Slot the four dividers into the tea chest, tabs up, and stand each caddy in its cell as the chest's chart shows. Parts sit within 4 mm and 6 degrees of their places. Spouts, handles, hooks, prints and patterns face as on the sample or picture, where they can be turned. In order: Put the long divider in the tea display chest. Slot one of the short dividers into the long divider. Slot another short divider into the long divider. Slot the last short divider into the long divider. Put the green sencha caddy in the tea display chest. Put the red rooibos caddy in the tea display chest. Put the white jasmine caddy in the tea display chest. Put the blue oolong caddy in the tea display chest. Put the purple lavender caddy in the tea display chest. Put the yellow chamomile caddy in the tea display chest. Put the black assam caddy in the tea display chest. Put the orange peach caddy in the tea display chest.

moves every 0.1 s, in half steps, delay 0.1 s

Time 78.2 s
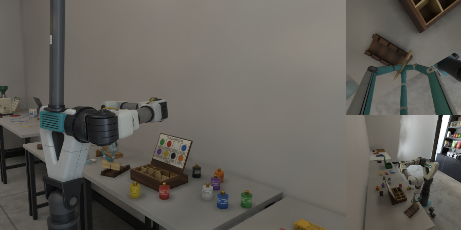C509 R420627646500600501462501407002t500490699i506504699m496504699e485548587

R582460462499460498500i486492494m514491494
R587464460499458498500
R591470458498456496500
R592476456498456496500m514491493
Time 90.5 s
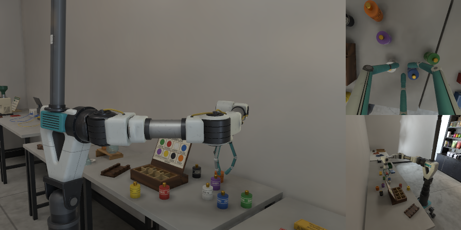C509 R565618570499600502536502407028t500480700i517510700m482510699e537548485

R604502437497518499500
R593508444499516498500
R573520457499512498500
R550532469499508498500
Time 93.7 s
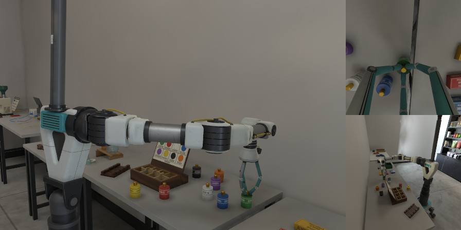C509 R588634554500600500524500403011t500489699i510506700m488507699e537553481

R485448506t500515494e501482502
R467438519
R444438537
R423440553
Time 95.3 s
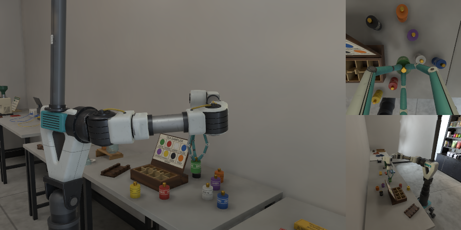C509 R532607593500600500523500403011t500490699i510506699m488507699e538543503

R393486571
R394486572
R396490576
R399492579
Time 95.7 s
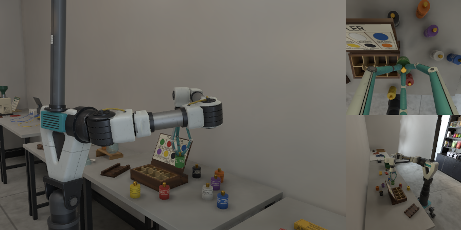C509 R513605606500600500524500403011t500489699i510506699m488507699e536540519

R401494583
R401496583
R402500584e454492601
R403502584
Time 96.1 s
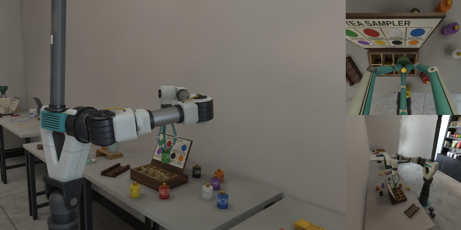C509 R495605621500600500524500403011t500490699i510506699m488507699e531539538

R405506583
R410508579
R422518567
R439528551
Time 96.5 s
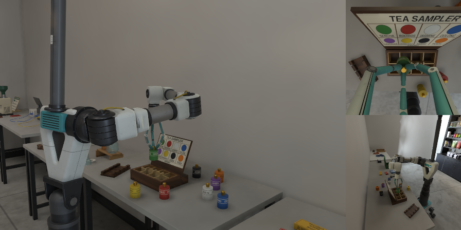C509 R478606636500600500524500403011t500489699i510506699m488507699e520538556

R462536532
R480540515
R493532505
R497518499
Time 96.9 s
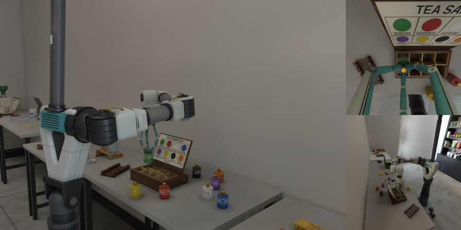C509 R472613642500600500524500403011t500489699i510506699m488507699e515541564

hold
hold
hold
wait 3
R497498499
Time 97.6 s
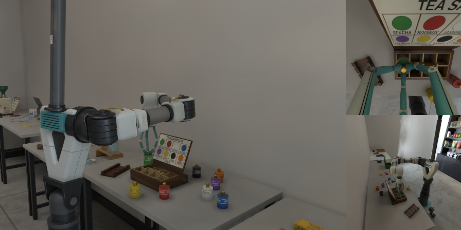C509 R472615642500600501524501403011t500490699i510506699m488507699e515543564

R497498499499500498500
hold
hold
R499502503
R502508505
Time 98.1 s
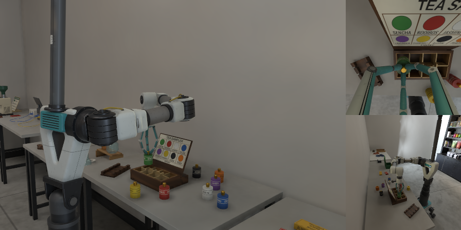C509 R472615642500600500524500403011t500490699i510506699m488507699e515543564

R502516505
R499520503
R498528501
R497534499
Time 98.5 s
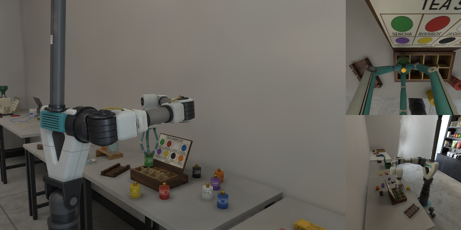C509 R473618643500600500524500403011t500489699i510506699m488507699e514544565

R497540499
R497540499t500514495m522488490
R497538499
R497534499
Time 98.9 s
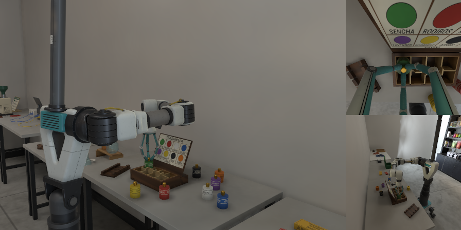C509 R473626643500600500524500403011t500489699i510506699m488507699e515548565

R497526499
R497520499t500511497i483491493m517491493
R497512499t500504499i494497498m506497498
Rt500499500i501500500m499500500
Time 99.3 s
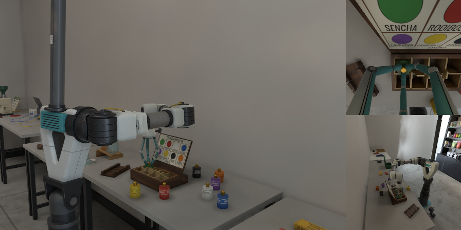C509 R473631643501600500524500403011t500489699i510506699m488507699e515551565

Ri501501500m499501500
Rt500498500i501501500m499501500
Rt500498500i502501500m498501500
Rt500494500i505503500m495503500
Rt500494500i505503500
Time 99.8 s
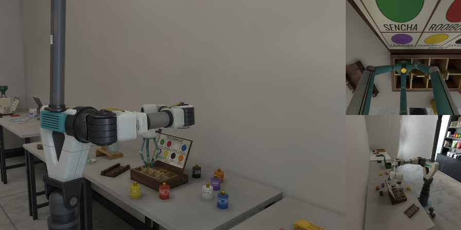C509 R473631643500600500524500403018t500486699i513508700m486509699e515551565

Rt500495500m498501500
hold
Ri501500500
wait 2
R496480500
R497462497
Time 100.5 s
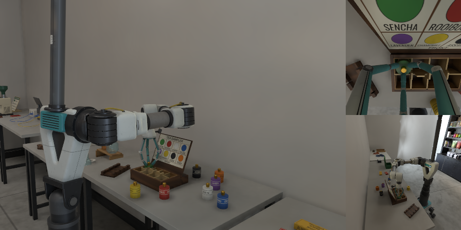C509 R473631643500600500524500403028t500480699i518510700m483510699e515551565

R501452487
R509456470
R519466444
R528476420
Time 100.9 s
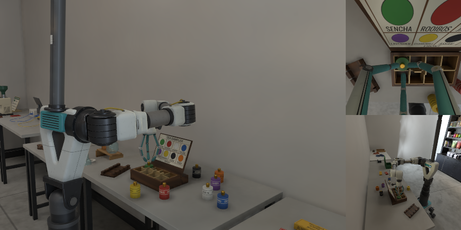C509 R474624641501600500524500403028t500480699i518510700m483510699e516548563

R534484398e557488416
R538488387
R538490381
R539492380
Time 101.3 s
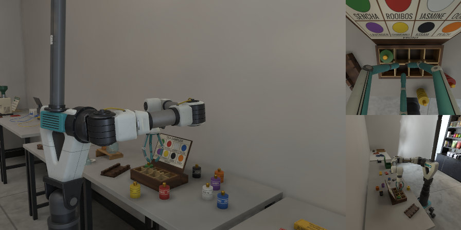C509 R480621625501600501524501403028t500480699i518510700m483510699e526545549

R539494380
R539494380
R539494380
R538494383498500501500
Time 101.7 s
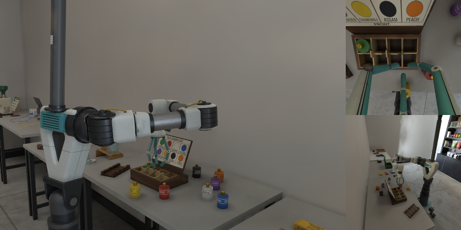C509 R487620603501600501524501403028t500480699i518510700m483510699e535545528

R535498391e518506376
R531502401e510504384
R525512422
R515522445
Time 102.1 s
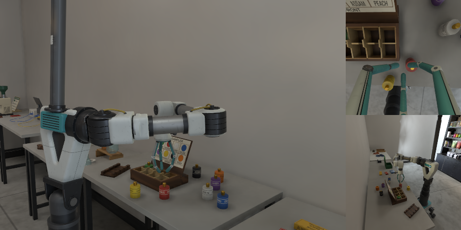C509 R495620582500600501524501403028t500480699i518510700m483510699e539546505

R507532471
R502534490498500501500
R499524498
R497512499
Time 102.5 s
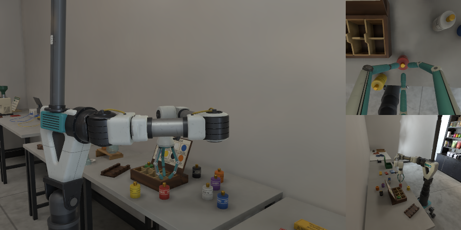C509 R497625575500600501524501403028t500480699i518510700m483510699e539548497

hold
hold
hold
R494508501
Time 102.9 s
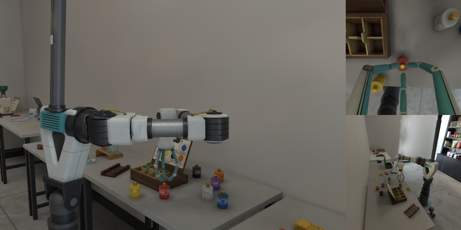C509 R497627575500600500524500403028t500480699i518510700m483510699e539549497

R491518500
R491526500
R494528501t500502500i497498500m502499500
R496522500t500505500i495497500m504498500
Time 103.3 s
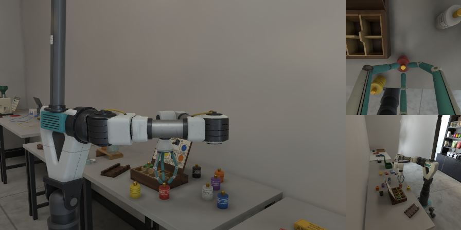C509 R496631575500600500524500403028t500480699i518510700m483510699e539550498

R498516501m504498500
R497508499t500505500i495497500m504498500
Rt500505500i495497500m504497500
Rt500505500i495497500m504497500
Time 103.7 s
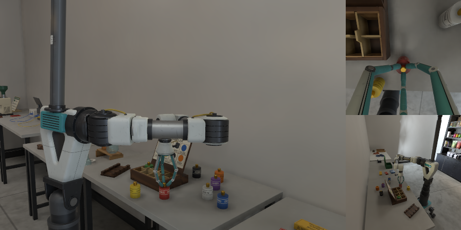C509 R496634575500600500524500403016t500486699i512507700m487508699e539552498

Rt500501500i498499499m501499500
Rt500506497i490494495m508495496
R496496500t500513495i483490492m516491493
R496480502t500517493i479487490m521488490
R497456503
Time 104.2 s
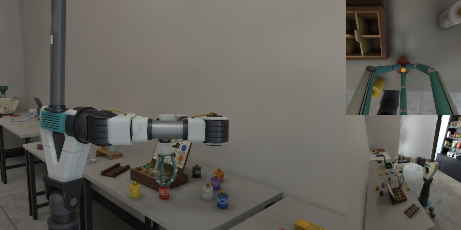C509 R496634575500600500524500403012t500488699i510506699m489507699e539552498

R499430513m520488491e499470503
R500412526t500515495i479488491
R498414545499500498500
R491426560
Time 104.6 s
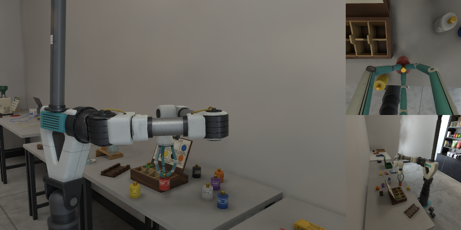C509 R497621578500600500524500403011t500488698i510506699m489507699e539547500

R480446583
R470462602
R463474614
R461480620
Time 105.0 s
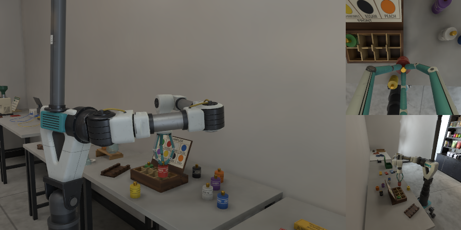C509 R493612594500600500524500403011t500488699i510506699m489507699e537543515

R459482621e465484614
R461484620
R461486615
R464492607
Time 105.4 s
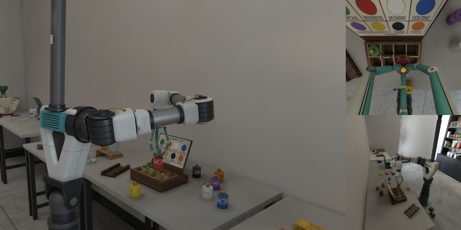C509 R487610616500600499524499403011t500488699i510506699m489507699e531540537

R470500587
R479510566
R486522539
R494528516
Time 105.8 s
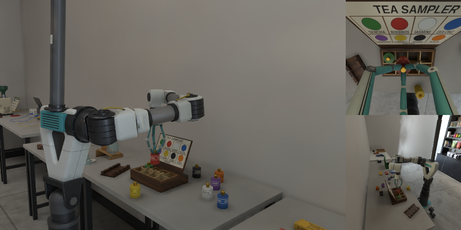C509 R482611631500600499524499403011t500488699i510506699m489507699e523540552

R497522503
hold
R497500499502500499500
hold
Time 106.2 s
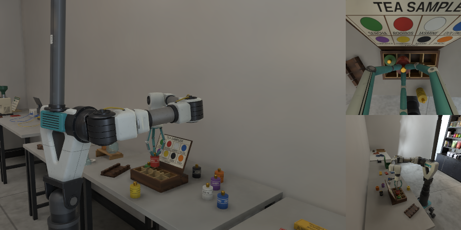C509 R482614632500600500524500403011t500488699i510506699m489507699e522542554

hold
R500502500
R503508501
R502516499
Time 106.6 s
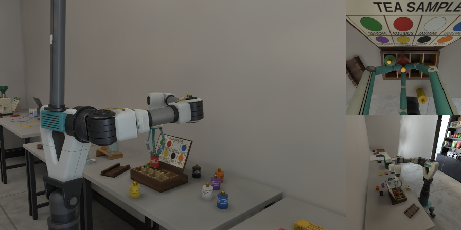C509 R482615632500600500524500403011t500488699i510506699m489507699e523542554

R500522500
R497530499
R496536500
R496540500
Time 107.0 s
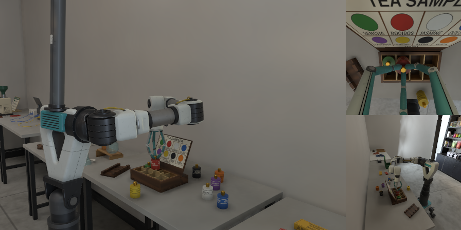C509 R483620632500600500524500403011t500488699i510506699m489507699e523544554

R497540499
R497538499
R497534499
R498526501
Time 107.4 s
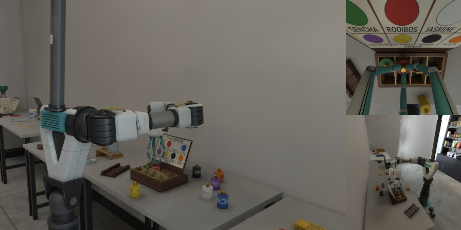C509 R483627632500600500524500403011t500488699i510506699m489507699e523548554

R497518499t500511496i484491493m516491493
R497510499t500504499i495497498m505497498
R497504499t500499500i501500500m499500500
Rt500499500i501501500m499501500
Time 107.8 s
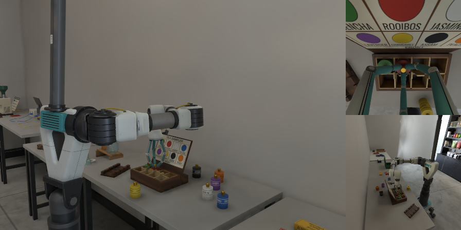C509 R483631633500600500524500403013t500488699i510506699m488507699e523550554

Rt500498500i501501500m499501500
Rt500498500i502501500m498501500
Rt500495500i506503500m496502500
Rt500495500m496502500
hold
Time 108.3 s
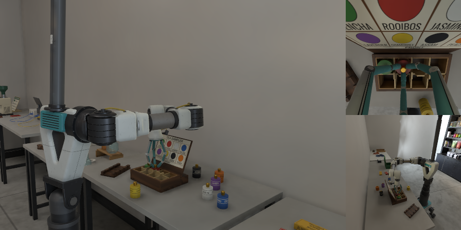C509 R483631633500600500524500403020t500484699i513508700m485509699e523550554

hold
hold
Rt500499501
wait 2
R497480499
R499462498
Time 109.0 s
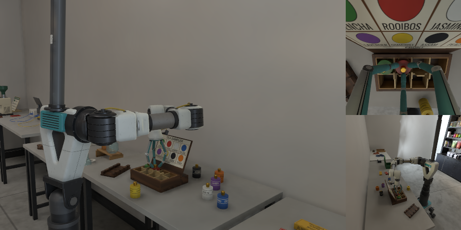C509 R483631633500600500524500403028t500479700i517510700m483510699e523550554

R507450490
R519452479
R541462458
R563474440e539484429
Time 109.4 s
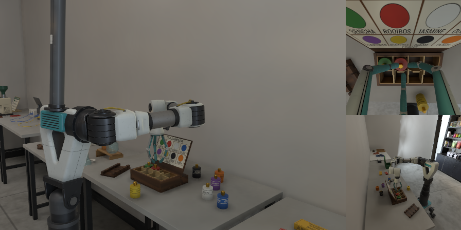C509 R485623630501600500524500403028t500479700i517510700m483510699e524547552

R580484424
R588486418
R591490414
R591492414
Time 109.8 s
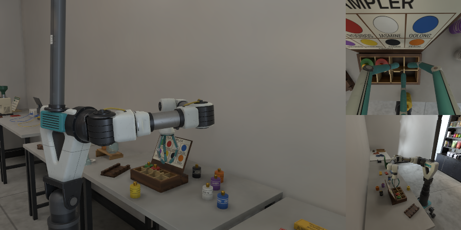C509 R500620617501600501524501403028t500479700i517510700m483510699e532545537

R591492414
R591492414
R591492414
R592494412e511502395
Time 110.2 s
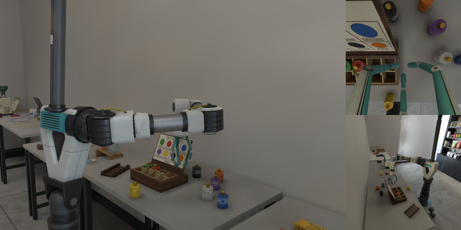C509 R517619601500600501524501403028t500479700i517510700m483510699e537546517

R593496413e505500402
R591496414
R587498419
R579504426
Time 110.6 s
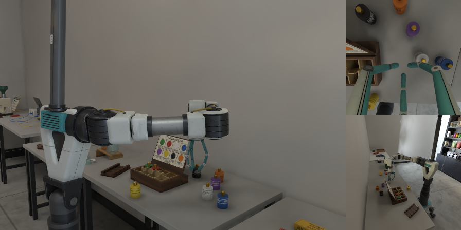C509 R534619586500600500524500403028t500479700i517510700m483510699e539546499

R560516443
R541526460
R522534480
R507536491500500500500
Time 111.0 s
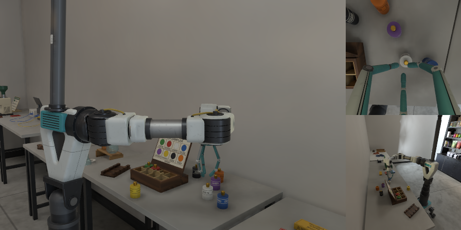C509 R545622575500600500524500403028t500479700i517510700m483510699e538548487

R497524499
R496510500
hold
hold
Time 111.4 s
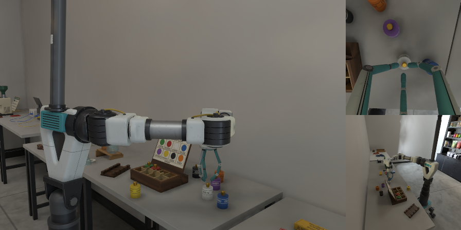C509 R546627575500600500524500403028t500479700i517510700m483510699e538550486

hold
R502508499
R505518498
R505526498
R502528499t500504500i497498500m502499500
